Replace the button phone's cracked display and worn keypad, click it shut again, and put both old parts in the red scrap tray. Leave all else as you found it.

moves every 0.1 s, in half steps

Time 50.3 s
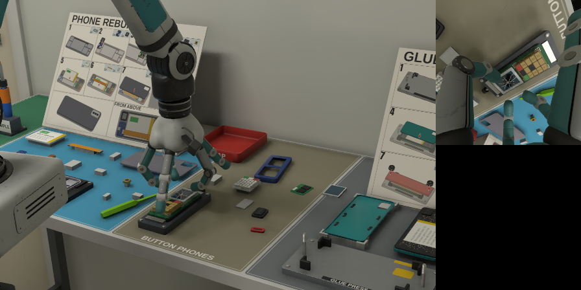C523 R476647562500600500416500554049t500467633i613463629m519526633r481526633l393465634e433501521

hold
hold
R500508500
R500518500500498500500
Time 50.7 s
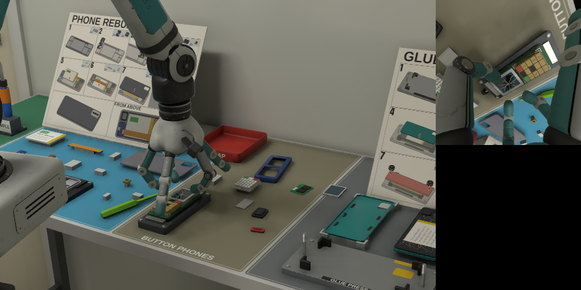C523 R476649562500600500416500554049t500468633i613463629m519526633r481526633l393465634e433502522

R500520500
R500516500
R500510500
R499506497
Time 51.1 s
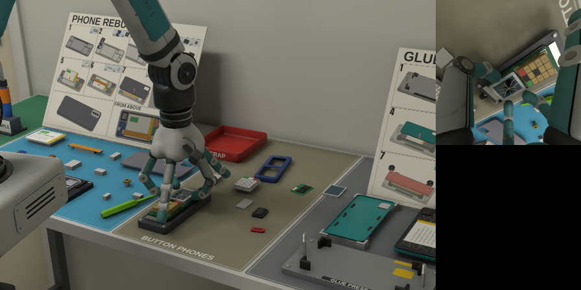C523 R476652562500600500416500554049t500468633i613463629m519526633r481526633l393465634e436504524

hold
hold
Rt500501500m499499500r501499500l494498495
Rt500504500m497496500r503496500
Rt500508500m495493500r505493500
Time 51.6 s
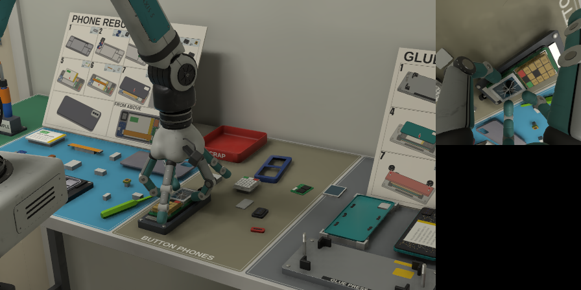C523 R476652562500600500416500554046t500469633i613463629m518525633r482525633l391464632e436504524

Rt500510500m494491500r506491500
Rt500498500m499498499r500499499
Rt500501496i497501503m497495495r503495495l500500499
Rt500506493i494502505m494491491r506491491l503501502
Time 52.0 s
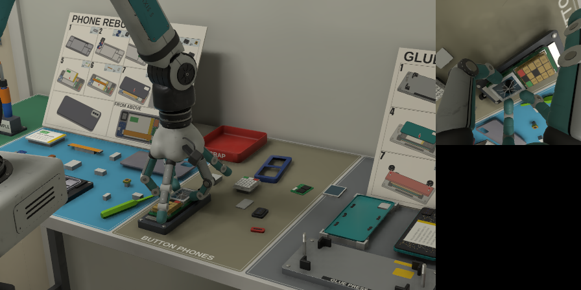C523 R476652562500600500416500554041t500471633i613463629m516523634r484523634l389464631e436504524

Rt500511492i494502505m493489491r507489491l505502505
Rt500511494i494502505r506490493l505502504
R501498498t500513493i494502505m493487493r507487493l504502503
Ri494502505l504501503
